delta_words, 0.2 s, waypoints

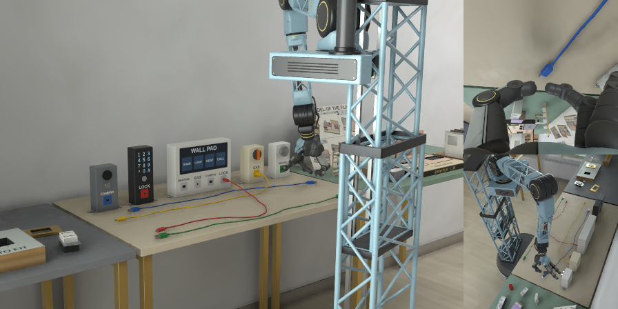R 345 592 2576, 21 93 31, -73 -6 68, 14, tips 0 -20 158, 30 125 157, 0 18 160, -30 122 159. Base. Camera 638, 0 20 98, 100 -1 0

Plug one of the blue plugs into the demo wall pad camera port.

R left 4 down 5 away 2 cw 2 open 17t500491500i500500500m500508500r500502498 B500500500
